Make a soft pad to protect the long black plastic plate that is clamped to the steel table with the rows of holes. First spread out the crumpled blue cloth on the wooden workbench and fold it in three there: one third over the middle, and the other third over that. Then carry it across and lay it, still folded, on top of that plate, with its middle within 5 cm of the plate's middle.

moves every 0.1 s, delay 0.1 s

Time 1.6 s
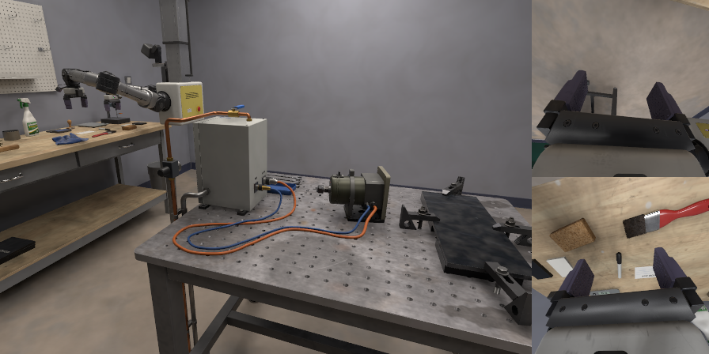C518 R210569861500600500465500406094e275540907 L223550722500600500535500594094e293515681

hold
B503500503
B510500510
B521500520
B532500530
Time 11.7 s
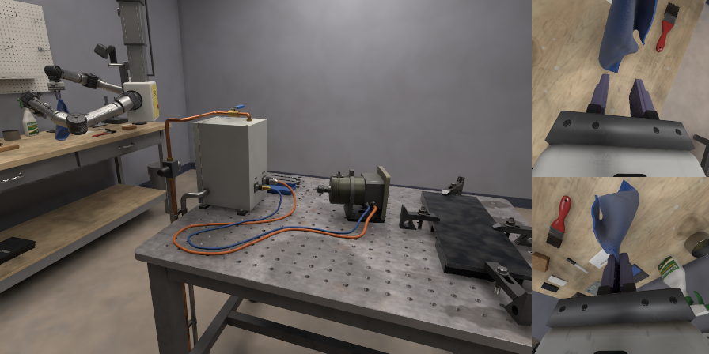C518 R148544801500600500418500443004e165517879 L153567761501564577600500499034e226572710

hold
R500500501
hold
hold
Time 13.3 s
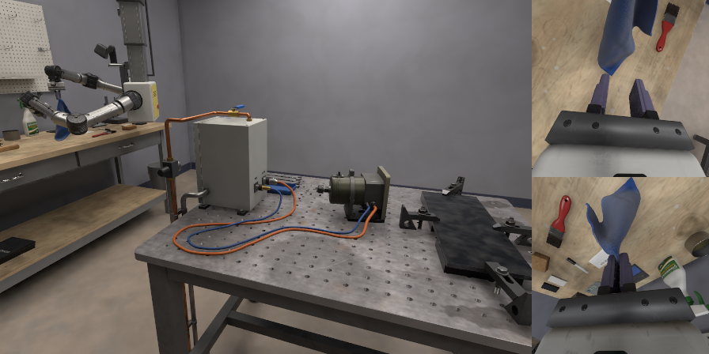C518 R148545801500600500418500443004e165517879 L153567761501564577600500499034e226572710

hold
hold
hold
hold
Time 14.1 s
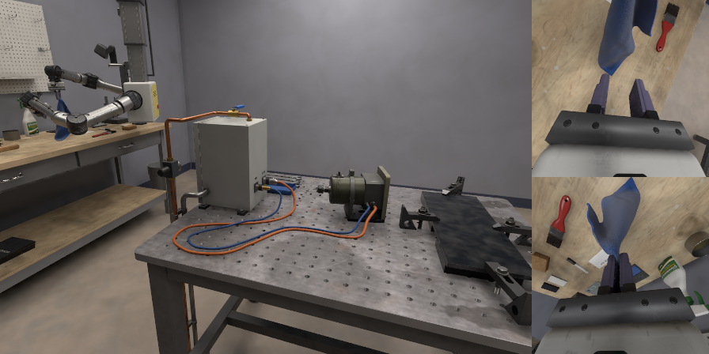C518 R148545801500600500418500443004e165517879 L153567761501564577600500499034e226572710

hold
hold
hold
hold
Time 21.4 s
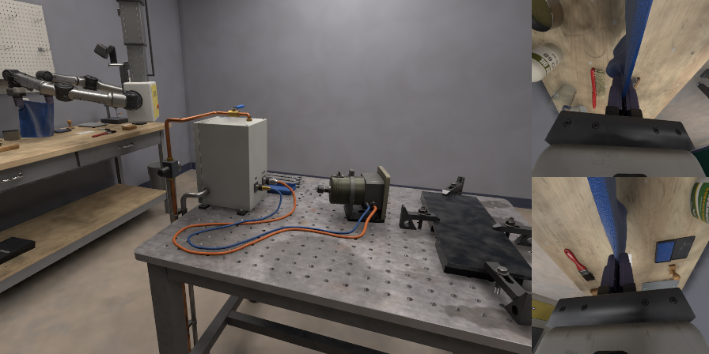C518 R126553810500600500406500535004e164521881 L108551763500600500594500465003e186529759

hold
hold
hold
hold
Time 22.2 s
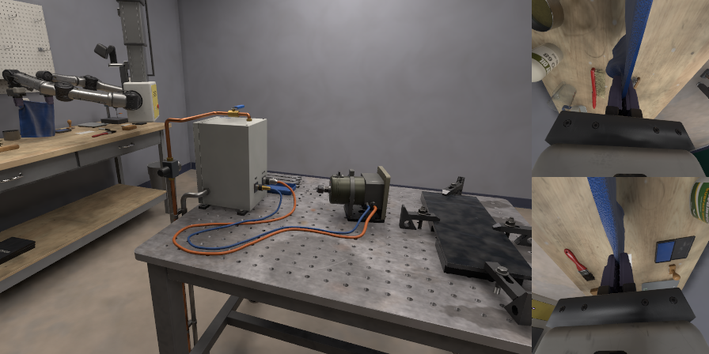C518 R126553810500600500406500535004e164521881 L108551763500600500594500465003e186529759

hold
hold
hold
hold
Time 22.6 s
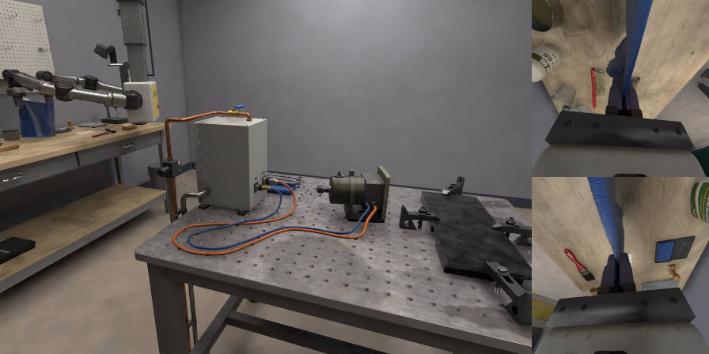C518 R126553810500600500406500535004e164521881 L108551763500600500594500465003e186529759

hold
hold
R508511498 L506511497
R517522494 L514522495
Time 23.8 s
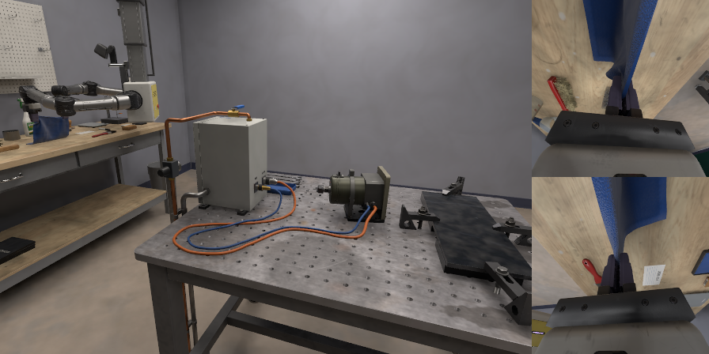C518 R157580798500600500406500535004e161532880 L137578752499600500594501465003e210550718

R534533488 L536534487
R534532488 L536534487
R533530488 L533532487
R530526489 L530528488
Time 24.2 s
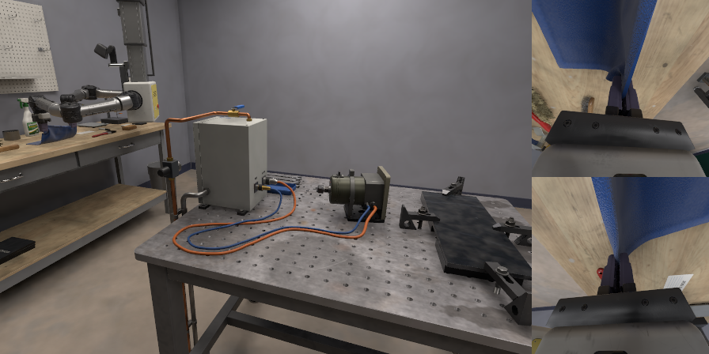C518 R173595792500600500406500535004e162539874 L154594746499600500594500465003e224557708

R525522491 L526524490
R522519491 L523521491
R522518492 L522520491
R523518492 L523519491
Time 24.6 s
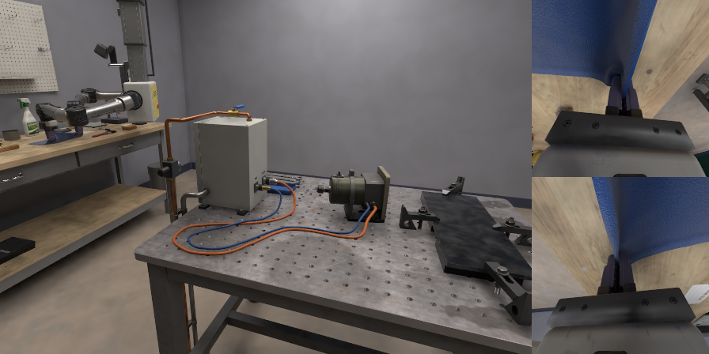C518 R182602789500600500406500535004e164544868 L163602742500600500594500465003e234561702

R522517492e505506487 L522518492
R519515493500500500540 L520517493500500499540
R511508496 L511510496500500500540
R504503499 L504503499500500500540
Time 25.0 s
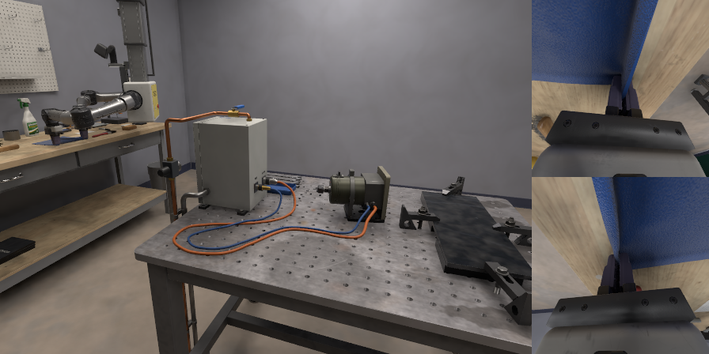C518 R190608786500600500406500534004e166546863 L171609739500600500594500466003e242562699

L499500501500501500540
L499500500500501500539
hold
hold
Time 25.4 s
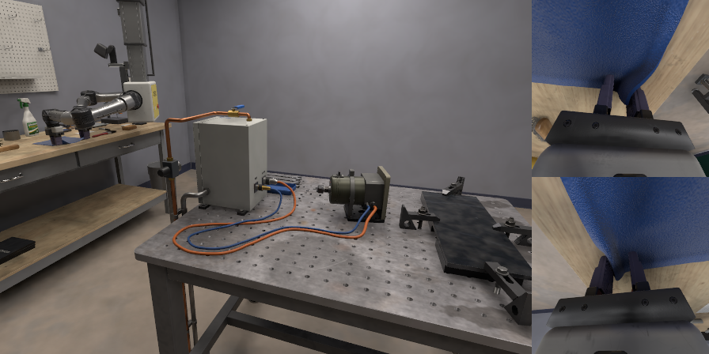C518 R190609786500600500406500535036e166547863 L171609739500600500594500465031e242562699

hold
hold
hold
R499498500 L500498500
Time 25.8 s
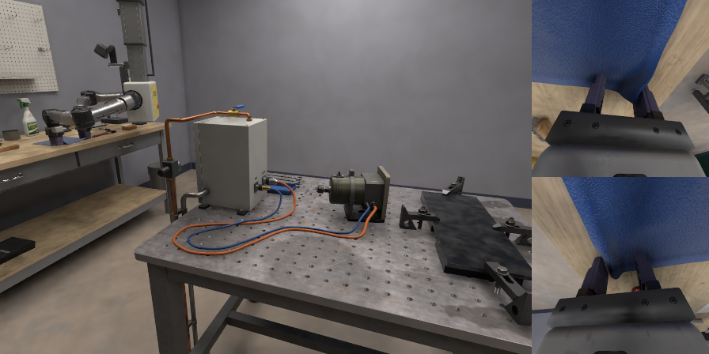C518 R190608786500600500406500535044e166547863 L171609739500600500594500465044e242562699

R499487500 L499487500
R496477501 L496477502
R482476506 L483476506
R467482512 L468483512e468495513
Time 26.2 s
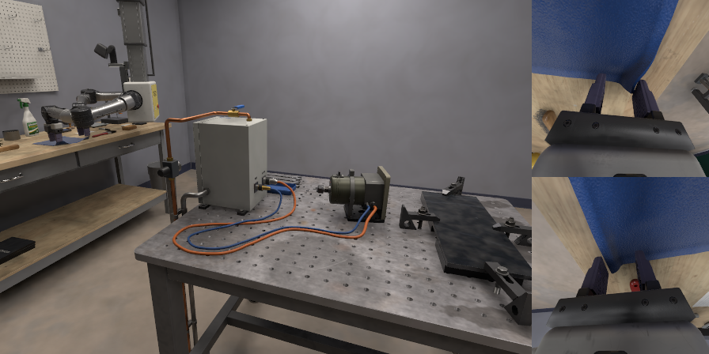C518 R187601787500600500406500535044e165542865 L168601740500600500594500465044e239560700

R456489516 L457489517e460497519
R452494517 L454494519e457500524
R452497517 L454497518e458501527
R452498517 L455498518e459499529
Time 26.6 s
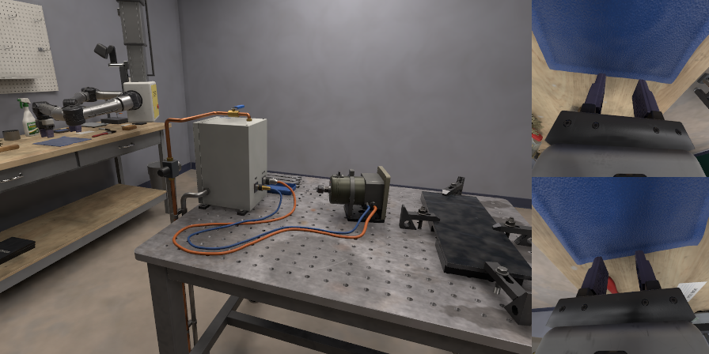C518 R164598795500600500406500535044e162541875 L146598749500600500594500465044e221559710

R452498517 L454497518e459496532
R453497517 L454497518
R457497515 L459497516
R465498512 L467499513
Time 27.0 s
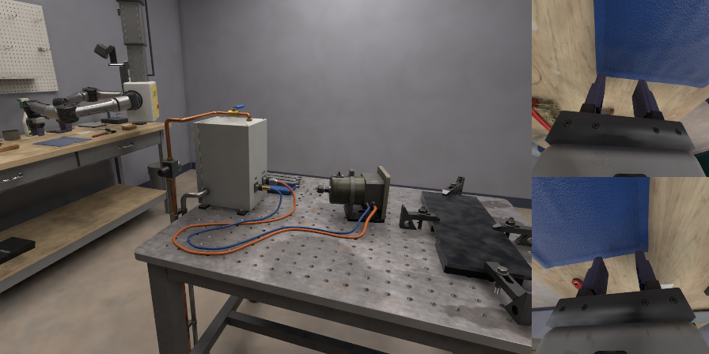C518 R147596801500600500406500535044e160542881 L130596755500600500594500465044e205558724

R481499506 L481500507
R494500502
hold
L501500499
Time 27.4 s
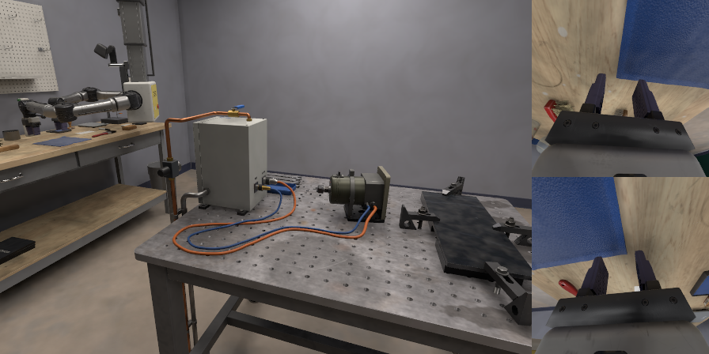C518 R142596803500600500406500535044e160542882 L125596757500600500594500465044e201557728

hold
hold
R499510499500499500500 L501510499500499500500
R499520498500498500500 L502521498500498500500
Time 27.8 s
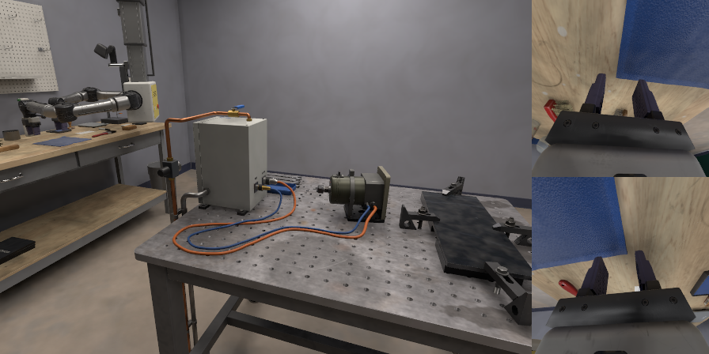C518 R141599803500600500406500534044e160542882 L125599757500600500594500466044e201558728

R499526498 L502527498500498500500
R499525498500499500500 L502525498500498500500
R499522499 L500522499
R500518500 L500518499
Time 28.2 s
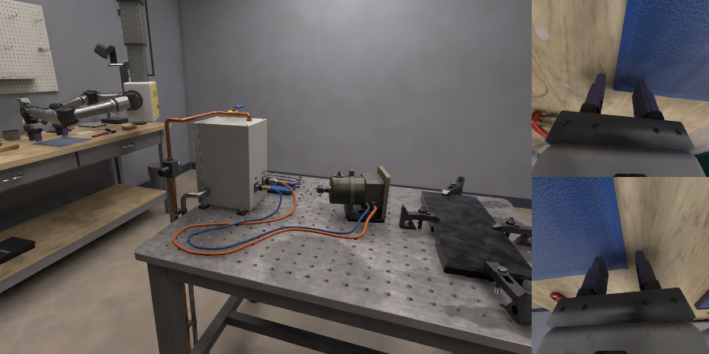C518 R141608802500600500405500533044e160549880 L126608756500600500595500468044e202563728

R500511500 L500511500
hold
R501503500500500500460 L501504500500500500460
R501503501500500500460 L501504500500500500460
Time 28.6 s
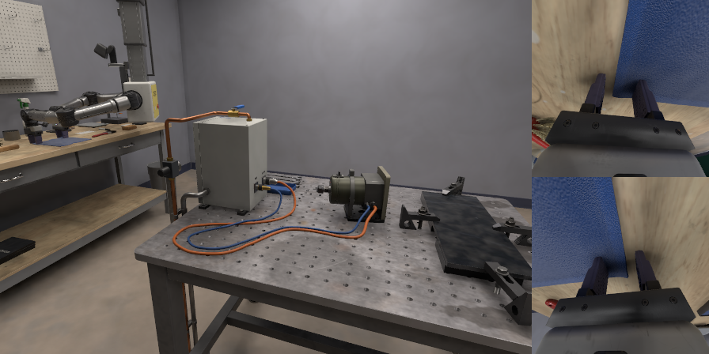C518 R141610802500600500405500532044e160550880 L125610756500600500595500468043e203564729

R501503501500500500460 L500504500500500500460
L500503501500500500462
hold
R500503501500500501461
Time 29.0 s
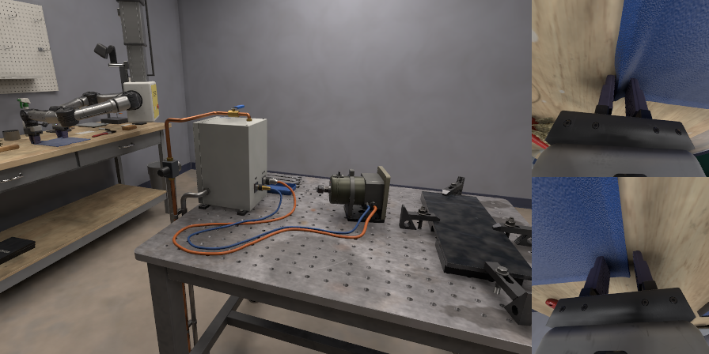C518 R141610802501600500405501532030e160550880 L126610756501600500595499468011e202564729

hold
hold
hold
L501504501
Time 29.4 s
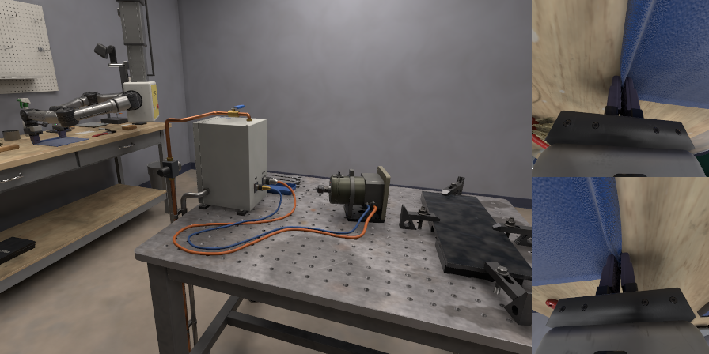C518 R141610802500600500405500532006e160550880 L125610756500600500595500468004e202564729

R501501501 L502502501
R505491500501500502500 L506491499501500502500
R511479498502500504500 L512480497502500504500
R519474494503500509500 L519475493503500509500
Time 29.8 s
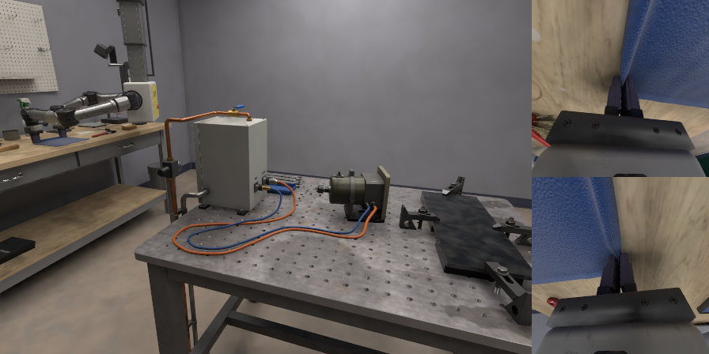C518 R143606802497600501405497532006e160547880 L128606756497600501595503468004e205563725

R524477491505500515500 L523478491505500514500e536494463
R527485490506500518500 L527485490506500517500
R528492491507500518500 L529492490507500518500
R528502491507500517500 L529502491507500518500
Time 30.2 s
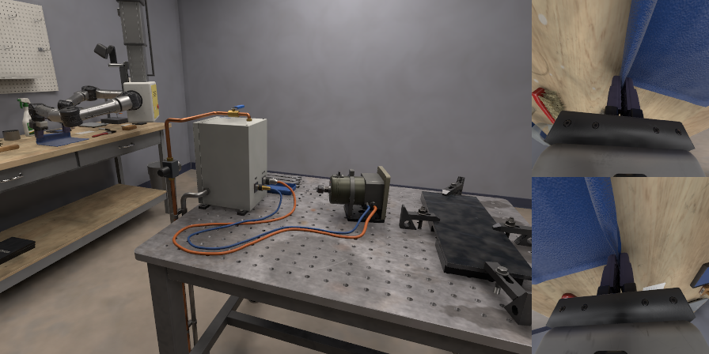C518 R154599798474596509409472531005e163537873 L139599752474596509591527470004e222563710

R526510491506500516500 L527510491506501517500
R521516493505500514500 L521516493505500515500
R515516496503500511525 L514517496504500511526
R507511498502500507500 L507511498502500506500
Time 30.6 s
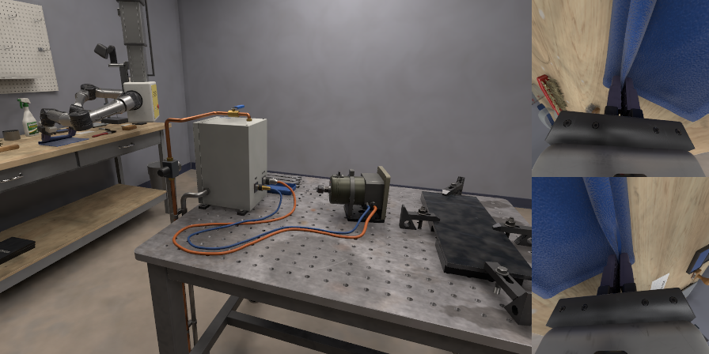C518 R164605795455588515417452529005e167536863 L148605749455588516583548472004e240566701

hold
hold
hold
hold
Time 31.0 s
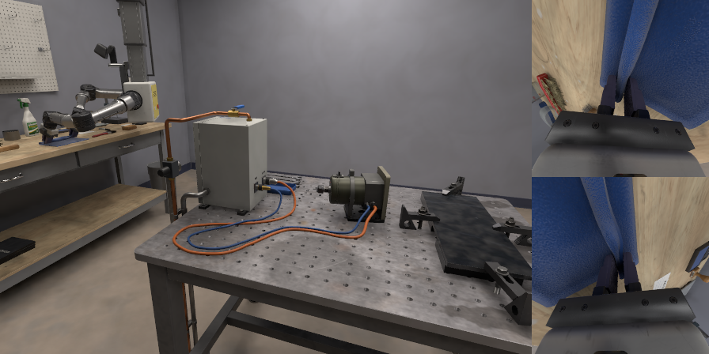C518 R164606794452586516418450528022e167536861 L148606748453587516582550472025e241567701

hold
hold
R501498500500500499500 L501498500
R508488498498500494500 L507488498498500495500
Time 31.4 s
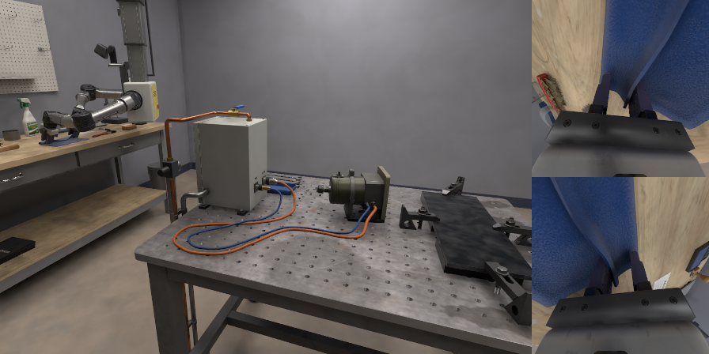C518 R164605794453587516418450528030e167536861 L149606749453587516582550472030e241567701

R516479495496500489514 L516478495496500489514
R524478491495500485500 L524478491495500485500
R530484489494500482500 L530484488494500482500
R535493488494500481500 L535493488494500481500
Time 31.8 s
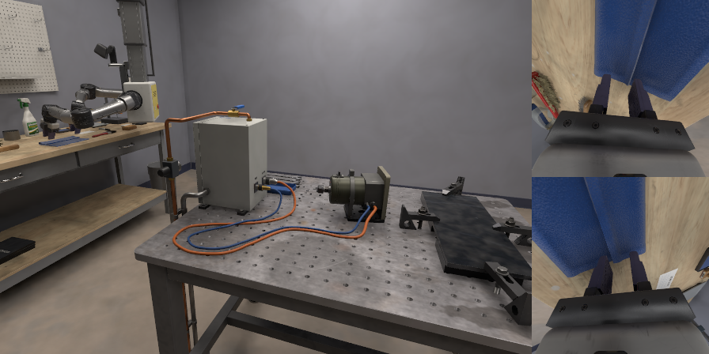C518 R174597791472596509410470531038e166535864 L158597745471595510590530469030e241561699

R537499488494500482500 L537499488494500481500
R536502488494500483500 L537502488494500482500
R532502489495500484500 L533502488495500484500
R519501493497500490500 L520502493497500490500
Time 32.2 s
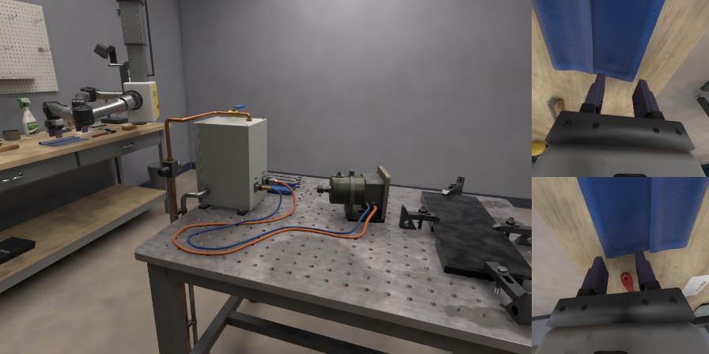C518 R189597786497600501405497532044e166542863 L173597740496600502595504468044e245558698

hold
L500500500499500499500
hold
hold
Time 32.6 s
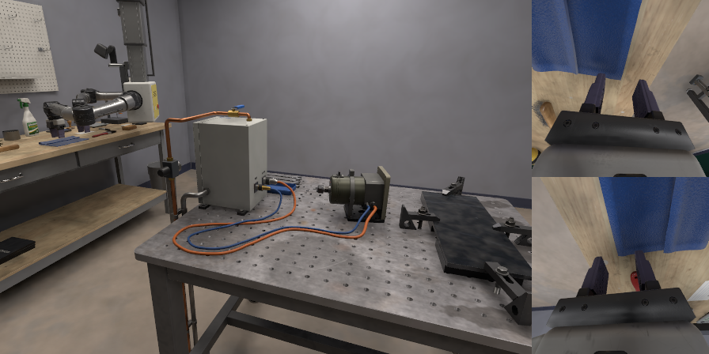C518 R190597786500600500405500532044e166543863 L175597740500600500595500468044e245558698

R501510499 L500511499
R502520499500501500500 L500520498500501500500
R502524499 L500524498
R501522499 L500523499
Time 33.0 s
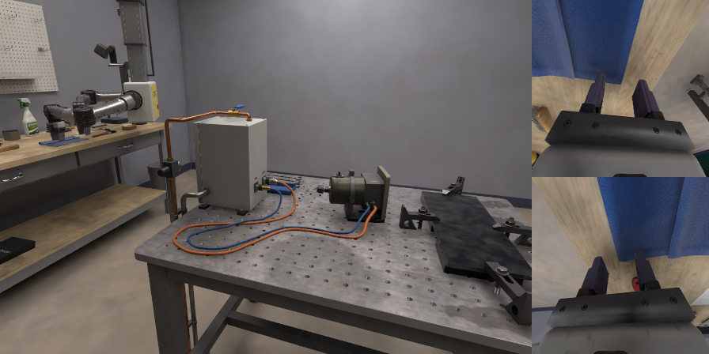C518 R191604785500600500406500533044e166547862 L175604739500600500594500467044e245560698

R500521499 L500521499
R499517500 L500517500e501502500
R500510500 L500510500
hold
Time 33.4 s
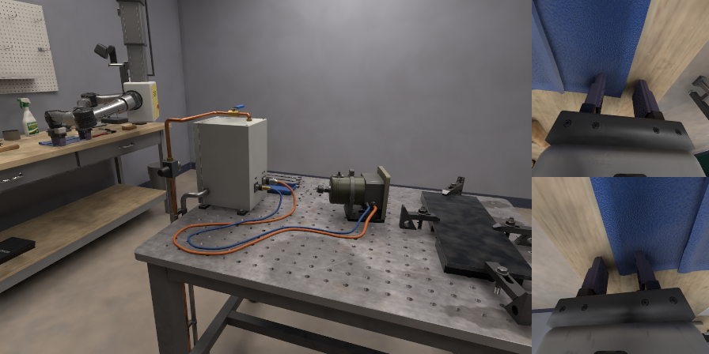C518 R191610785500600500406500533044e167551862 L174610739499600500594501467044e246562698

hold
R500503500500500500460 L501503500500500499460
R500503500500500500460 L501503500500500499460
R500502501500500499460 L501503500500500499460
L501503500500500499460
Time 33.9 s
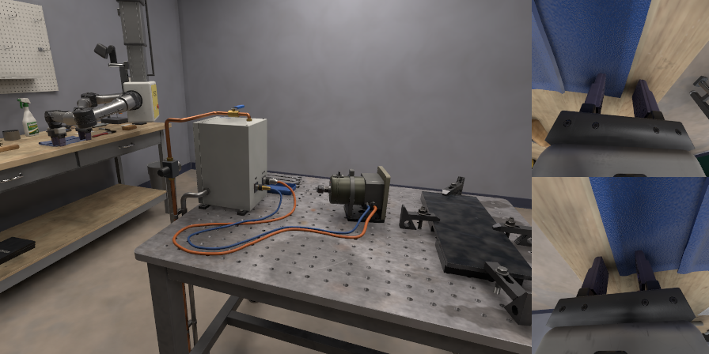C518 R191610785500600500406499533044e167550862 L174610739499600500594501467033e246562698

L502503500500500499467
R503503500499500500465
hold
R503503500500500499500
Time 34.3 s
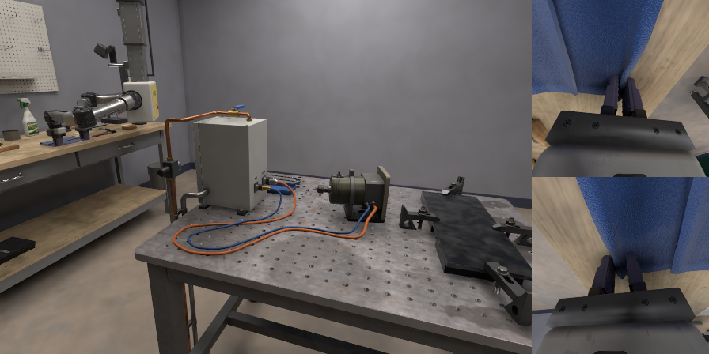C518 R190610785499600500406499533013e167550862 L174610739499600500594501467005e246562698

R502503501
hold
R501501501 L502501501
R496490503500500498500 L497491502499500497500
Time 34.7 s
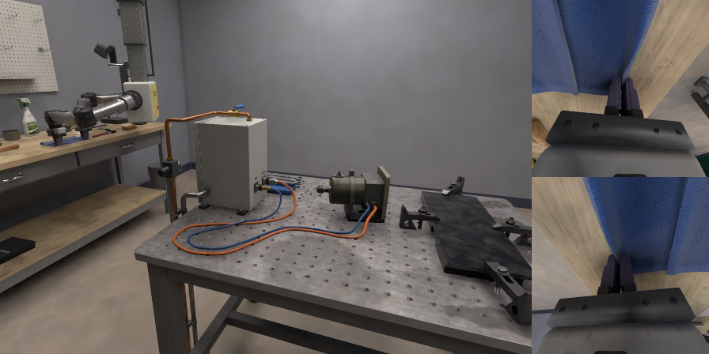C518 R190610785500600500406500533005e167551862 L174610739499600500594501467004e245562698

R490479505499500496500 L490480504499500495500
R480473508497500491500 L479473508497500491500
R472474510495500486500 L472474510495500486500
R468481512494500482500 L469481512493500482500e444486528
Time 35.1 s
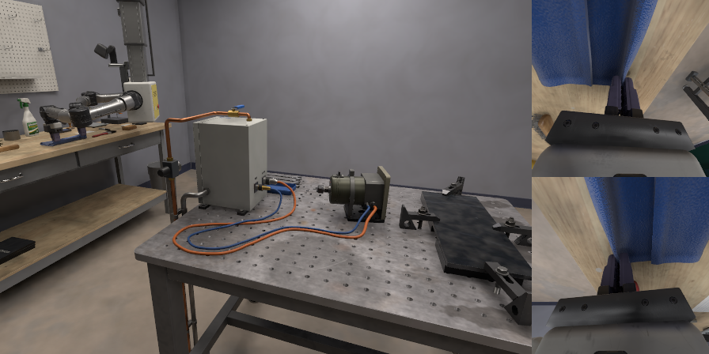C518 R183600788512599496407513533004e163549870 L167601741512599496593487467004e232560703

R468490512493500481500 L469489512493500481500e444478532
R470501511493500482500 L469500511493500482500e449479535
R471510510494500483500 L470509510494500484500e452485539
R477516508495500486500 L477516509495500486500e462489536
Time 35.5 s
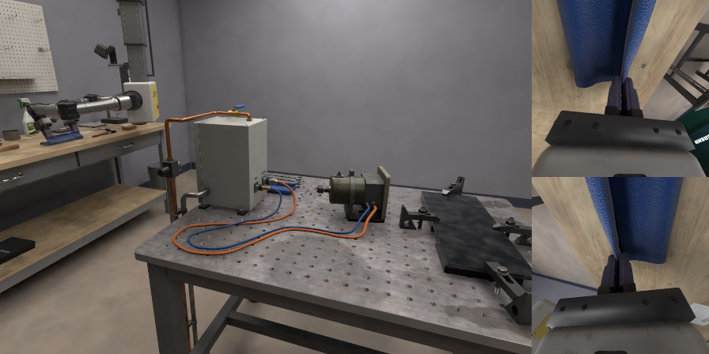C518 R168600793541590486415543530004e161557880 L152600747541590487585457470004e210552718

R484517506496500489526 L485517506496500490526e473495528
R494512502498500494500 L493512502497500495500e487500515
hold
R501500499
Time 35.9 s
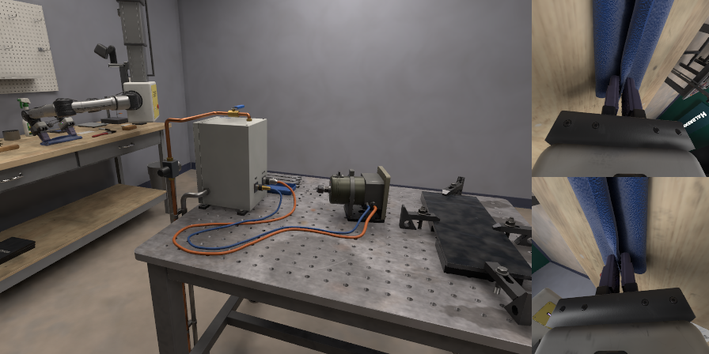C518 R166604794547586483418550529016e162563881 L149604748547587484582450471018e202551726

hold
hold
R499498501500500501500 L499498501
R493488503502500505500 L493488502502500505500e500486499
